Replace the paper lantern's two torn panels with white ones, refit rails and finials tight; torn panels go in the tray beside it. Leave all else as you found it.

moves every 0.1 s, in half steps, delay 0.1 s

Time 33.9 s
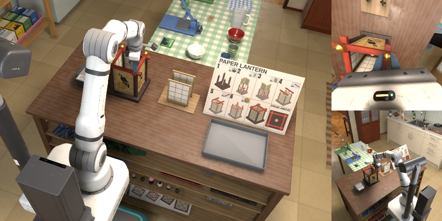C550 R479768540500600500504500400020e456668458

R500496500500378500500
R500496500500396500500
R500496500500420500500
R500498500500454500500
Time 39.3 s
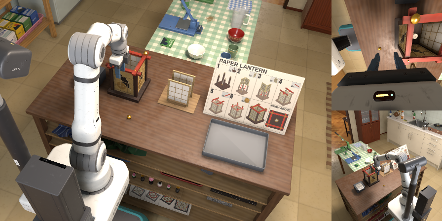C550 R462760527500600500542500591040e448660443

R459418578500608500500
R457432580500602500500
R462464573502582501500
R468498563502560501500
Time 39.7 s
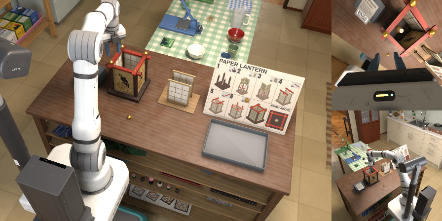C550 R453744542500600500592500540040e446663449

R477538545499536502500
R484562530499518502500
R492568514502506501500
R497556505
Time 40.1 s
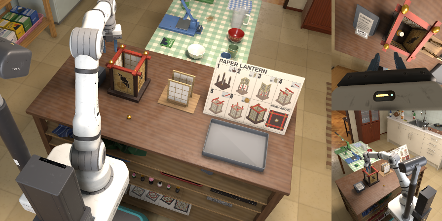C550 R449752550500600499598501518040e445668459

R500538500
R500524500500500500500
hold
hold
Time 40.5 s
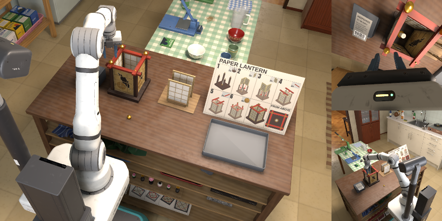C550 R449759550500600500598500517040e445669462

hold
R500500500
R500502500
R500514500
R502528501
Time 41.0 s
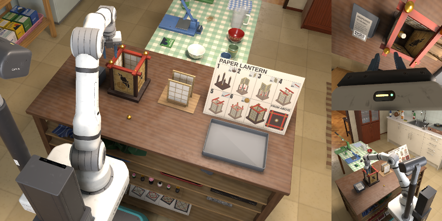C550 R449759550500600500598500517040e445669462

R502540501
R502542501
R500530500
R500518500
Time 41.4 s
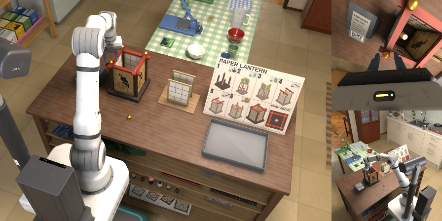C550 R449767551500600500598500517040e445671464

hold
hold
hold
R500500500500500500460
hold
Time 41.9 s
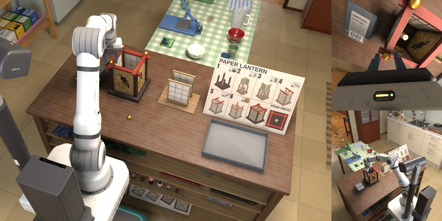C550 R449769551500600500598500517040e445671465

hold
hold
hold
hold
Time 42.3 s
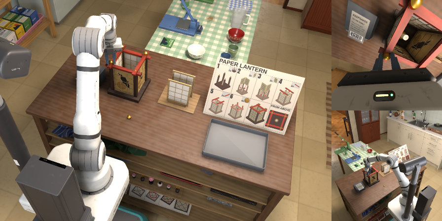C550 R449769551499600500598501517020e445671465

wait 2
R500498500500470500500
R500498500500438500500
R500498500501406498500
R500498500501388498500
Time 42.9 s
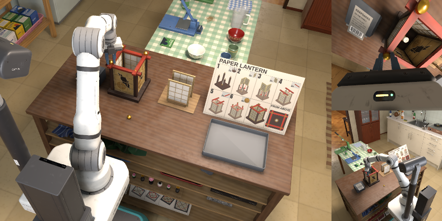C550 R449769551499600500593501536020e445671465

R500498500501376498500
R500498500500374500500
R500498500500374500500
R500498500500374500500
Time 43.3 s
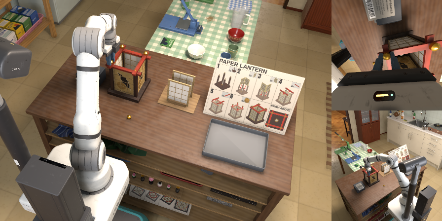C550 R449769551500600500537500593020e445671465

R500498500500372500500
R500498500500372500500
R500498500500374500500
R500498500500374500500
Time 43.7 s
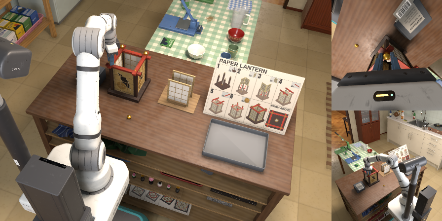C550 R449769551500600500451500587020e445671465

R501498498500374500500
R501498498500372500500
R501498498500372500500
R501498498500374500500
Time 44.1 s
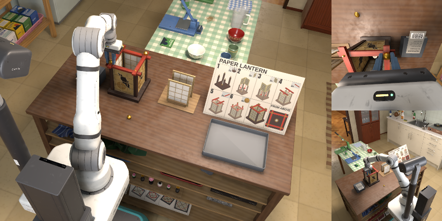C550 R449769551500600500401500517020e445671465

R501498498500374500500
R501498498500374500500
R501498498500372500500
R500498500500372500500
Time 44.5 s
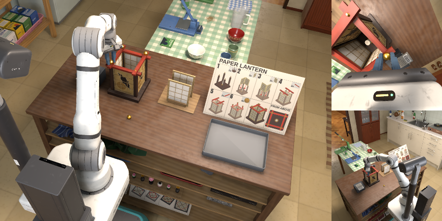C550 R449768551500600500424500435020e445671465

R500498500500374500500
R500498500500374500500
R500498500500374500500
R500498500500372500500
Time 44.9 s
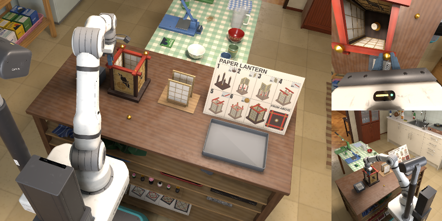C550 R449768551500600500503500400020e445671465

R500498500500372500500
R500498500500376500500
R500498500500394500500
R500498500500418500500
